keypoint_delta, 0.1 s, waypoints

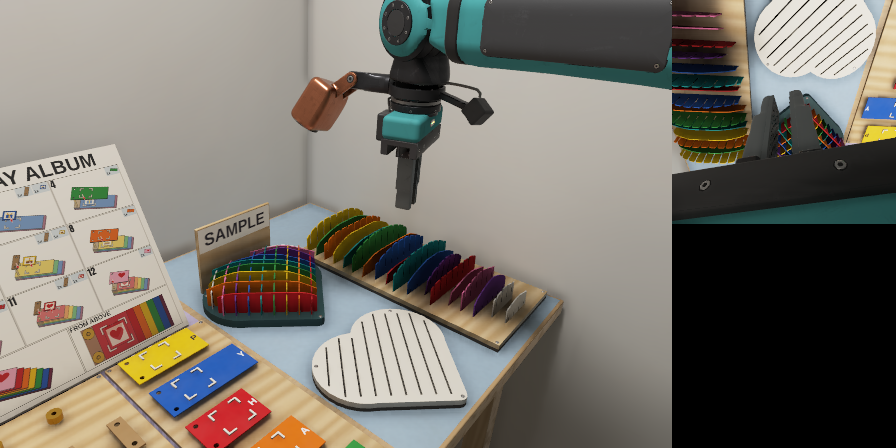R 104 262 631, 0 100 0, -42 0 -91, 12. Base. Camera 482, 1 44 90, 100 -3 0

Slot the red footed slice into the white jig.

R522512528490499502512499496 B500500500
